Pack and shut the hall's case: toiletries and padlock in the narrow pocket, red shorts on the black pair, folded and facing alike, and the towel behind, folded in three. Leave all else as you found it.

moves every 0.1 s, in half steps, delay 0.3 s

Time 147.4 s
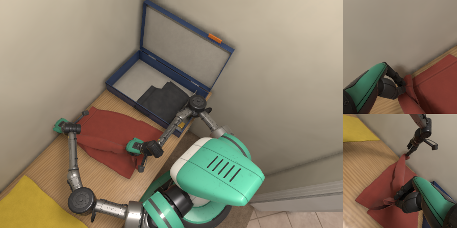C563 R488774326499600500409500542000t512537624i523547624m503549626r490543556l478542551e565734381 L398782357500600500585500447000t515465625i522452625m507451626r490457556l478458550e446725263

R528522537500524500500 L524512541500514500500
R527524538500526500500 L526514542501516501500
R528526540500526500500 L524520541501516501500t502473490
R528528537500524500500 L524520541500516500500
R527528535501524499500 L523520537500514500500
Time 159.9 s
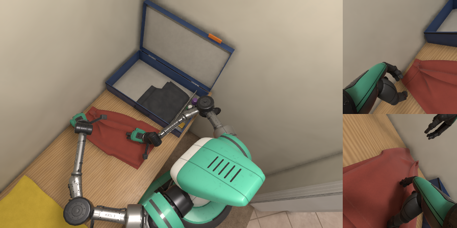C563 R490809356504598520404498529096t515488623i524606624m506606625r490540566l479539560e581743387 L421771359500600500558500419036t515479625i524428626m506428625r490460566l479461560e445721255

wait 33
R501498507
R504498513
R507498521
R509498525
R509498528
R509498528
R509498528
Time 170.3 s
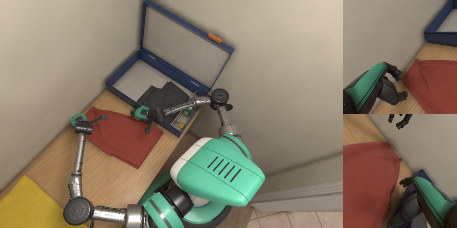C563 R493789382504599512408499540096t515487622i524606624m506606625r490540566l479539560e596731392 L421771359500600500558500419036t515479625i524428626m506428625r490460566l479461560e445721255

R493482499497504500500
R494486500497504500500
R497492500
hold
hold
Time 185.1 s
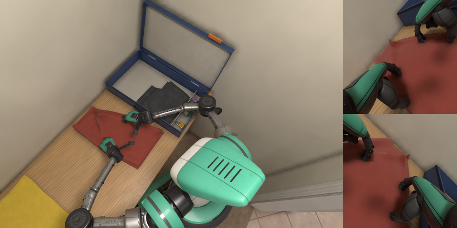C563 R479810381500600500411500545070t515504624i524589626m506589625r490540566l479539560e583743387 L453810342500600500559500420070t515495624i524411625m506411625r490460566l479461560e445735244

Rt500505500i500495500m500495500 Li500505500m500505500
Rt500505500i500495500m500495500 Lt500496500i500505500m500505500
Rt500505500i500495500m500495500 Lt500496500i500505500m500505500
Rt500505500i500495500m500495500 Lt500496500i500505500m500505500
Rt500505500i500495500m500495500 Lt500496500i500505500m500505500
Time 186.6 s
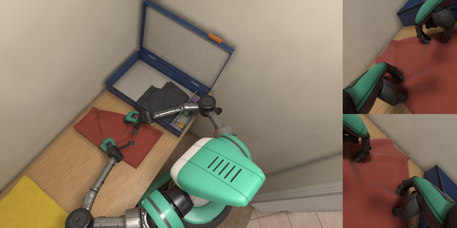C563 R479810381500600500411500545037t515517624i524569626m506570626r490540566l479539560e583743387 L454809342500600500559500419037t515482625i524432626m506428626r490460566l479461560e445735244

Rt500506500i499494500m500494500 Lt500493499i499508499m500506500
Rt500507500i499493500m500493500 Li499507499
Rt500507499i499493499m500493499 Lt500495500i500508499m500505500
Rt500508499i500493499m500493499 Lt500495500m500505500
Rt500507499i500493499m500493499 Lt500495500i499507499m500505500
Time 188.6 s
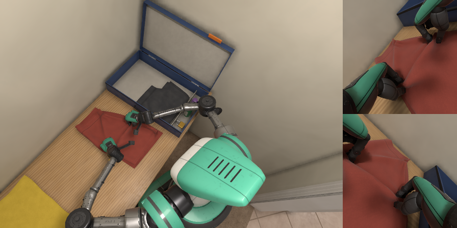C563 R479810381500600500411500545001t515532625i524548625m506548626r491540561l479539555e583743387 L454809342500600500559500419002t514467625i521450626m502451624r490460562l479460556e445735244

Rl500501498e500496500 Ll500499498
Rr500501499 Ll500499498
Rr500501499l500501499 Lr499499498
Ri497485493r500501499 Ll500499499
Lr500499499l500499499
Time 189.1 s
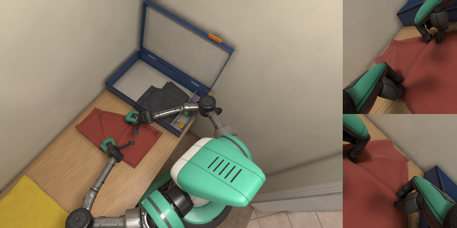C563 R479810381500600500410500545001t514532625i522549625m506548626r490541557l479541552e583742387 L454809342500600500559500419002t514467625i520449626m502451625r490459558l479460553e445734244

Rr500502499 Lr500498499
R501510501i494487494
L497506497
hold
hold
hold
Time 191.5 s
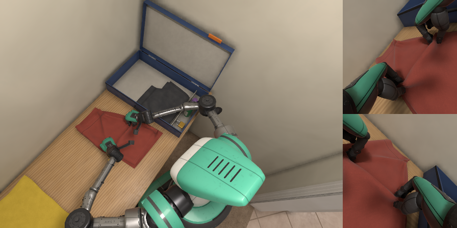C563 R479809381500600500411500545001t516532625i526548625m506548626r490543556l478542551e583741388 L454808342500600500559500419002t514467625i520449626m502451624r490457556l478458551e445734243

R500462500 L500466500
R500462500 L500464500
R503464500 L500466500
R500462500 L500464500
R500464500e501478504 L500464500
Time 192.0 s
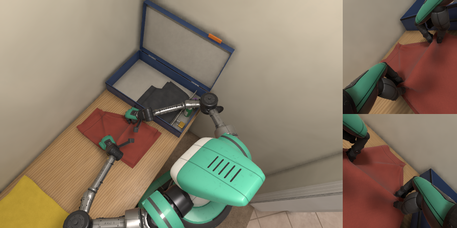C563 R479799381500600500411500545001t516532625i526548625m506548626r490543556l478542551e584738389 L454799342500600500559500419002t514467625i520449626m502451624r490457556l478458551e445730242

R500468500 L500468497
R503472500 L500472497
R500476500 L500478500
R501484501 L500484500
R500490500 L500492500
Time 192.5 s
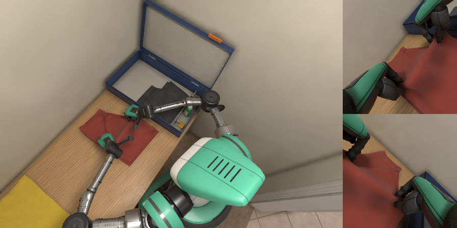C563 R479791381500600500411500545001t516532625i526548625m506548626r490543556l478542551e584733390 L454790342500600500559500419002t514467625i520449626m502451624r490457556l478458551e445728240

hold
hold
hold
hold
R501488501 L500486500
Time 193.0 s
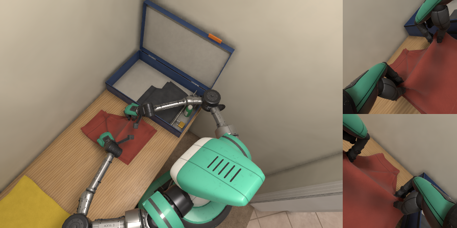C563 R479787381500600500411500545001t516532625i526548625m506548626r490543556l478542551e584732390 L454787342500600500559500419002t514467625i520449626m502451624r490457556l478458551e445727240

R501474501 L500474500
R500462500500500503500 L499462499501500501500
R500458500 L499458499
R500454500 L499452499501500501500e501480496
R500448500501502501500 L500448500
R500440500 L500442500501500501500
R500438500e500470500 L497438500501502501500
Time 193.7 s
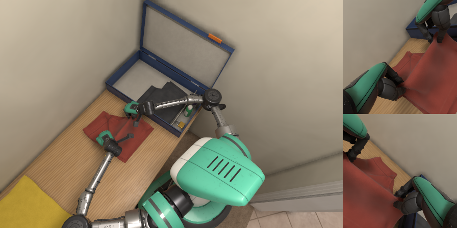C563 R479781381499600500411499545001t516532625i526548625m506548626r490543556l478542551e585730390 L453780342499600500559501419002t514467625i520449626m502451624r490457556l478458551e445725239

R499430501501500501500e500466500 L497430500
R499426501e499466499 L497424500501502501500
R500420503501502501500e497468497 L500420503
R501416504501502504500e496466496 L500418503503500503500
R503418506501502504500e499468496 L501418507503502503500
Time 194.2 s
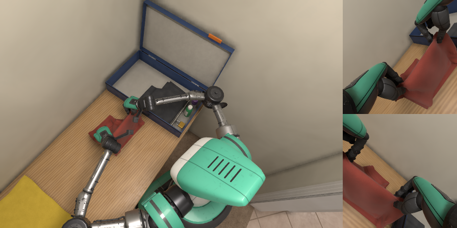C563 R478765382498600501411497546001t516532625i526548625m506548626r490543556l478542551e585723390 L453765342499600502558502419002t514467625i520449626m502451624r490457556l478458551e446720238

R503418508503502506500e501468496 L501418510506502503500
R503418511503502506500 L501416510506502503500
R501416513503502506500 L501416510506502503500
R503416511503502506500 L503418511504502504500
R503418511504502507500 L501418513506502506500e506468517
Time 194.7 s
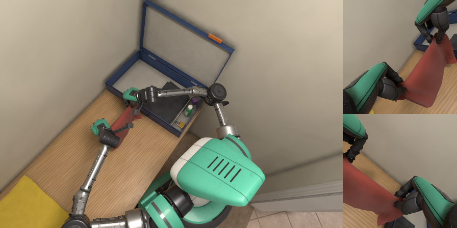C563 R478745383495600503412494547001t516532625i526548625m506548626r490543556l478542551e584714389 L453745344497600505557506418002t514467625i520449626m502451624r490457556l478458551e446714240

R504424516504502507500 L504422516506502506500
R509432523506502506500e506472494 L507430521507502504500
R516446538506502506500e518480499 L514448537507502504500e503480514
R523464551506502508500e530494504 L523466551509502506500e506482548
R528488565506502508500e537514511 L530486564508502506500e504494558
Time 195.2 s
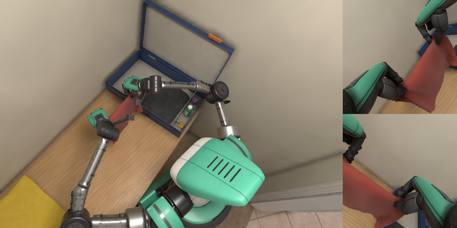C563 R478724387489599506413488549001t516532625i526548625m506548626r490543556l478542551e584707388 L453724347493599510555512418002t514466625i520449626m502451624r490457556l478458551e447707245

R531482573509500511500e545510511 L531484573511502508500e510482558
R536498575509502508500e544516513 L533498572510502507500
R534494573507502510500 L534494573511502506500
R533494572507502510500 L533494572513502507500
R531494573509502511500 L531494573511502508500
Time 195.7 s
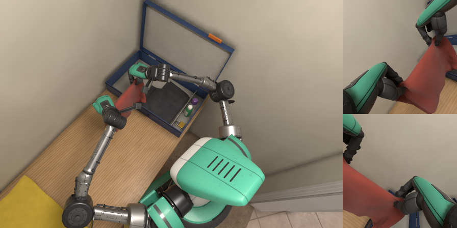C563 R483716401482598511415479549001t515532625i526548625m506548626r490543556l478542551e592706389 L458716361489598517553521418002t514466625i520449626m502451624r490457556l478458551e449702257

R533494575510502510500 L531496573510502507500
R533496575509500508500 L533498575511502506500e526488557
R530498575506500508500 L531500573511502506500
R528500573506500508500 L528500573511502506500
R527502575506502508500 L526506573508502506500
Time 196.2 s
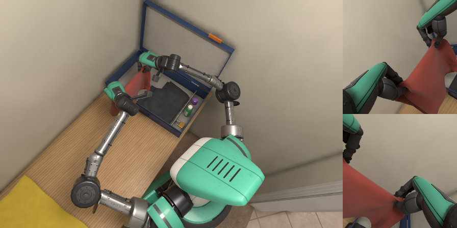C563 R491715420474595519418468548000t515532625i526548625m506548627r490543556l478542551e601711391 L466714381483595526550531419002t514466625i520449626m502451624r490457556l478458551e454700273

R526504576507502507500 L526506576508502506500
R526504573506500506500 L523504573509502506500
R524502569504500507500 L523504568510502504500
R521500564504500507500e504506499 L521502564510502504500
R521502558506502506500e499504501 L521502558507502504500
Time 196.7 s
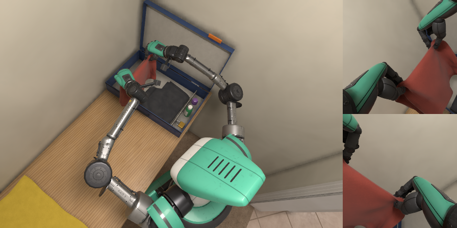C563 R498715440468592524421460547000t515533625i526548625m506548627r490543556l478542551e606715392 L473715401480592533547539421001t514466625i520449626m502451625r490457556l478458551e462699288

R520500554506502506500e500502500 L519502552507500504500
R517502548504500504500 L516502549507500504500e537502531
R514500545504500504500 L514502545506502503500
R513500541504500504500 L514500540506502503500
R513500535 L511502534
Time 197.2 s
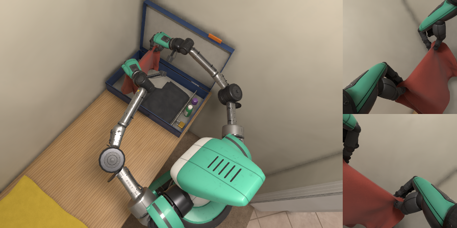C563 R503717457464589527423455546000t515533625i526548625m506548627r490543556l478542551e606717392 L478716417477589539545545423001t514466625i520449626m502450625r490457556l478458551e472701300

R513500530503500503500 L510500530504500501500
R510500524503502503500 L509498525504500501500
R507498521503502503500 L509498520504500501500
R504498513 L506498511
hold
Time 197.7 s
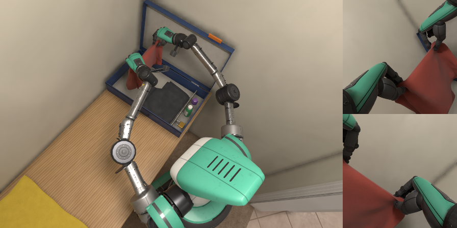C563 R507717468461587529425452544000t515533625i526548625m506548627r490543556l478542551e603717392 L481717428476588542543548424001t514466625i520449626m502450625r490457556l478458551e481702308

L500498497501500501500
L500498497
hold
hold
hold
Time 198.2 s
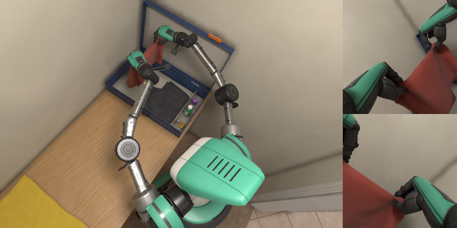C563 R508717471460587530425450544000t515533625i526548625m506548627r490543556l478542551e602718392 L482717431475587543543550424001t514466625i520449626m502450625r490457556l478458551e484703310

R501496499
hold
hold
hold
L501498499
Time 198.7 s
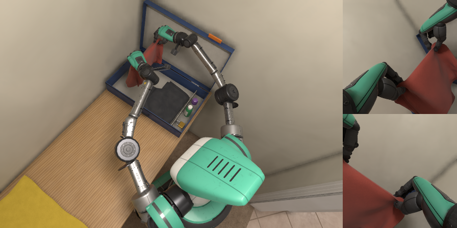C563 R508717471460587530425450544000t515533625i526548625m506548627r490543556l478542551e602718392 L482717431475587543543550425001t514466625i520449626m502450625r490457556l478458551e484703310

hold
hold
hold
hold
hold
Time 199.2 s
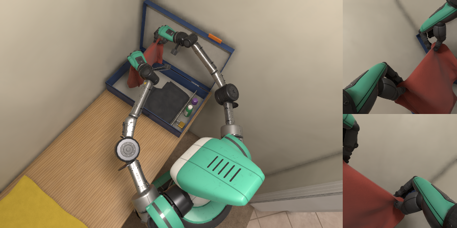C563 R508717471460587530425450544000t515533625i526548625m506548627r490543556l478542551e602718392 L482717431475587543543550425001t514466625i520449626m502450625r490457556l478458551e484703310

hold
hold
R497506500 L497506500
R493514501 L493516501
R490522504499498501500 L489524503
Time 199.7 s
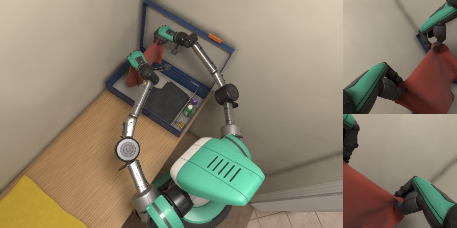C563 R508717471460587530425450544000t515533625i526548625m506548627r490543556l478542551e602718392 L482717431475587543543550425001t514466625i520449626m502450625r490457556l478458551e484703310

R489526506 L487526504
R487530507 L487528504
R486534506 L486532506
R483538506 L484538507
R482540507 L482542507e496516501
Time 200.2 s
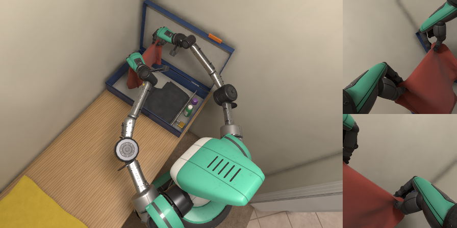C563 R506721472459587529425450544000t515533625i526548625m506548627r490543556l478542551e600719392 L480721432475587543543550425001t514466625i520449626m502450625r490457556l478458551e483706310

R486544509499500501500 L486546506e494516500
R492546503 L490546501500500500500
R506550494499498499500 L506550494497500497500
R518544487497498497500 L518544487e484530496
R531542480497498497500 L531542480496500499500
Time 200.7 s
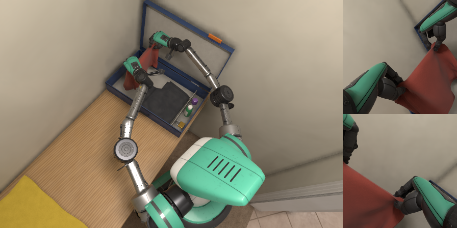C563 R502732474459587529425450544000t515533625i526548625m506548627r490543556l478542551e597723392 L476732434475587543543550425001t514466625i520449626m502450625r490457556l478458551e481710311

R535544476496500496500 L535544476494500497500
R537544477496500496500e552510498 L535544476494498497500
R534544477496498496500 L534544477494498497500
R534544477496498496500 L534544477494498497500
R534544477496498496500 L534544477494500497500
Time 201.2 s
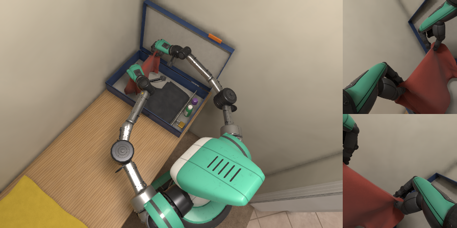C563 R506744470461588526424453545000t515533625i526548625m506548627r490543556l478542551e605729392 L481744431477588541544547423001t514466625i520449626m502450625r490457556l478458551e478716310

R535542479497498494500 L537544477494500497500
R537542477497498494500 L535542476494500497500
R540538474494498494500 L540538474493498496500e503508503
R541534473493498493500 L541534473493498496500e504506504
R542530472494498492500 L544530473492498494500e504504501
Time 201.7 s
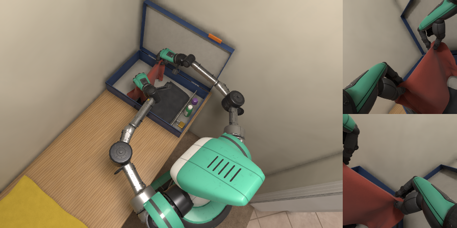C563 R515756465464590523422457545000t515533625i526548625m506548627r490543556l478542551e617732391 L490756425479591536546542422001t514466625i520449626m502450625r490457556l478458551e477721309

R544528470494498492500 L544528470490500496500e504506504
R545528472494498492500 L547526470490500496500e506506503
R545530472491498492500 L547528470489498494500e509508506
R544528473491498492500 L544526473490498493500e509508506
R542532472493498490500 L542532472490498493500
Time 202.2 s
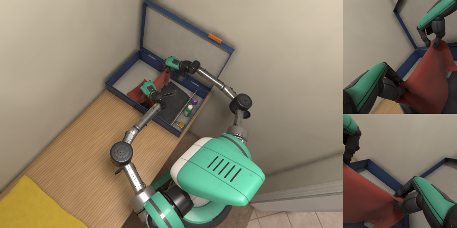C563 R526765458470593519419464546000t515533625i526548625m506548627r490543556l478542551e628733388 L501765418482594530548535420001t514466625i520449626m502451625r490457556l478458551e477723310

R541532473494498492500 L541534473490500496500e509530506
R540536474494498492500 L540536474490500496500e510538504
R538540476494498489500 L538538476490500493500
R535538476494500489500 L537538477490500493500
R535540476493500490500m499486491 L535540476490500496500
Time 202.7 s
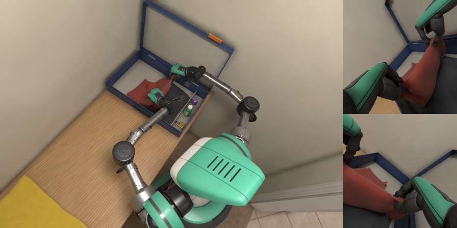C563 R538773450477596513416473547000t515533625i526548625m506548626r490543556l478542551e638733384 L512773410486597522550526418001t514466625i520449626m502451624r490457556l478458551e479727311

R534538477494500492500 L534538477490500496500e513530504
R532536482494500492500 L532536479492500494500e513538501
R530534482496500490500t503531488 L530534482492500494500e511534500
R525528483497500492500 L527530482493500496500
R525528483496500493500 L525528483493500496500
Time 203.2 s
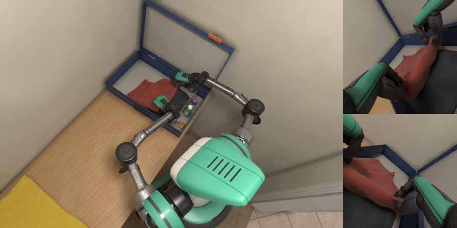C563 R547784444485598508414483547000t515532625i526548625m506548626r490543556l478542551e644732380 L522784404491599514551517416001t514466625i520449626m502451624r490457556l478458551e482734313

R523524486496500493500 L524524484493500496500
R521522487496500493500 L521522487493500496500
R517520489497500494500 L517520489493500496500
R516518490497500494500 L514518489494500497500
R511514491497500494500 L513514490496500499500
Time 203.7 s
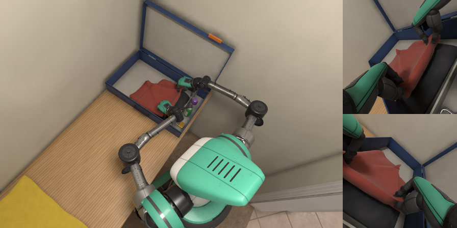C563 R554792440492600505413491548000t515533625i526548625m505548626r490543556l478542551e647732378 L529792400495600507552509415001t514466625i520449626m502451624r490457556l478458551e485740313

R510512493 L511510491497500497500
R507508496499500499500 L506506494
R504502499499500499500
hold
hold
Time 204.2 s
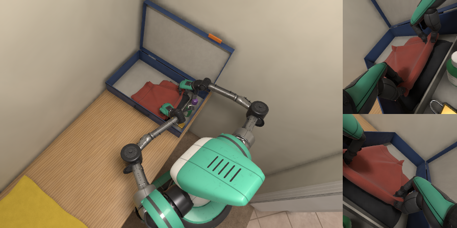C563 R558796437496600502412495548000t515533625i526548625m505548626r490543556l478542551e648732377 L533796397498600503552504415001t514466625i520449626m502451624r490457556l478458551e487743313

hold
R506498497 L506498497
R513500493 L510500493497500500500
R518500490499500499500 L517500489
R521502487499500496500 L521500487497500497500
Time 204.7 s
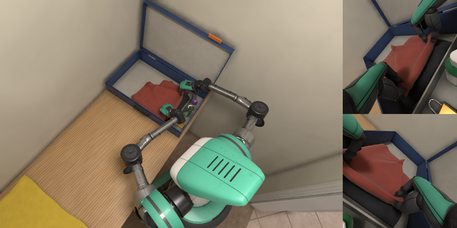C563 R558797437497600502412496548000t515533625i526548625m505548626r490543556l478542551e648732377 L533797397498600503552503415001t514466625i520449626m502451624r490457556l478458551e487743313

R523502486 L525502486
R523502486499500496500 L523502486496500499500
R520502489 L520504489496500499500
R516506493497498497500 L514506491496500499500
R506514497497498494500 L506512497494500497500e504500501
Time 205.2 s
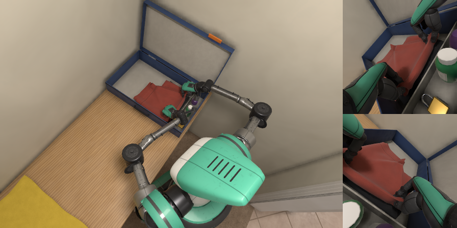C563 R563797434498600501412498548000t515533625i526548625m505548626r490543556l478542551e651730375 L538797395499600501552501415001t514466625i520449626m502451624r490457556l478458551e489744314

R497518503496500493500 L497516500493500496500e503500500
R493516504496500493500 L493516504
R496510504 L494512503497500497500
R497506503500500497500 L496506501
hold
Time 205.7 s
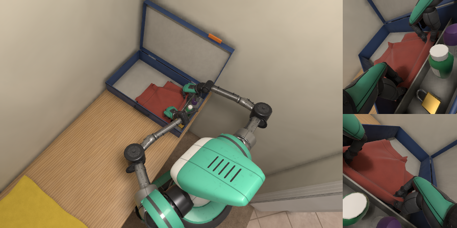C563 R565800433503600498412503548000t515532625i526547625m505548626r490543556l478542551e651730375 L540800393502600496552496415001t514466625i520449626m502451624r490457556l478458551e491745314

hold
hold
R499500501t502528489i494491496m499490493r500500501 L497504500t503475490i500514494m503508495r500500501l500500501
Rt501513495i497502500m501503498r500499502l501499503 L496504501t502489496i502502499m504497499r500500503
R497500503t500496499i500518502m500516501r500499505l501498507 Lt501505499i503486500m504484501r500501505l501501504
Rt499489499i499521500m499521500r500498505l500498505 L496502501t499512500i501482501m502480501r500502505l501502505
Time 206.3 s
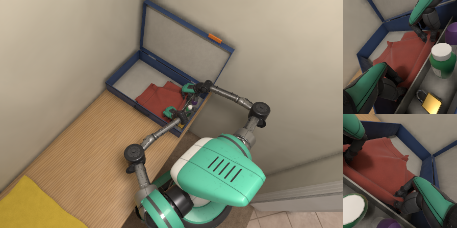C563 R565802433505600498412505548000t515532625i526547625m506548626r490543556l478542551e650731376 L540801394503600496552495415001t514466625i520449626m502451624r490457556l478458551e491745314

R496500501t499486500i499519500m498520499 L496502501t499514500i500481499m501481501r500501504
R496500501t499488500i499511499m499512499r500500502l500500502 L497500503t499513500i500488499m500490500
R496498501t500495500i500504500m499504500r500500502 L497498503t500505500m500497500r500500502l500500502
Rt500501500i500500499 L497498503t500502500r500500502
R497500500r500500502l500500501 Li500501500m500501500r500500502l500500502
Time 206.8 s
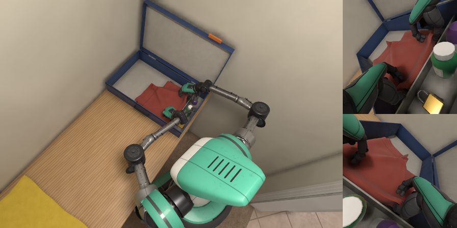C563 R564802434505600498412505548032t515523624i524570626m506570625r490541562l478539557e649731376 L539802394503600495552495415032t515477624i523430626m506429625r490458562l479460556e491745314

R497500500r500500502 L497500500t500499500r500500502
R497500503 L497500500t500496500i500501500m500501500r500501502l501501501
Rl501500501 L496500501t501491499i500502500m500503500r500501499l501501499
Rr500499501 Lt501489498i500504499m500504499r500500497l501500497
R499498499
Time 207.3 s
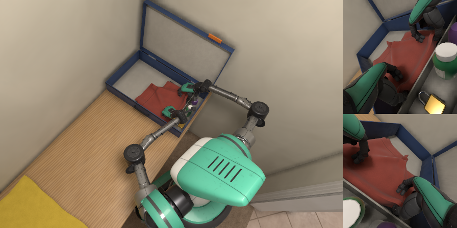C563 R563802434505600498412505548035t515522624i524571625m506572625r490541565l478539559e649732377 L538801395503600496552495415036t515479624i523428625m506429625r490458565l478460559e490745314

Lt500497500i500502500r500500497l500500498
Lt499501500r500500497l500500498
R500500500 Lt499502501m500500501
Ll500499499
Lt500501501i500499500r500500501l500500501
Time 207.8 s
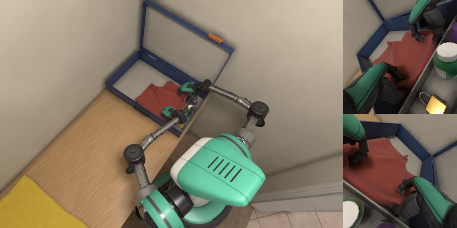C563 R563801434505600498412505548035t515522624i524571625m506572625r490540566l479539560e648732377 L538801395503600496552495415023t516470623i523432625m506433624r490459562l479460556e490745314

Lr500500502
R500498500 L500496500l500500502
R500490500 L500488500r500500502l500500502
R500480500 L500476500r500500502
R500468500 L497464500l501501502
R499460499 L497452500t500505500i500498500m500496500r500501503l501501503
R499452499 L497444500r500500502l500500502
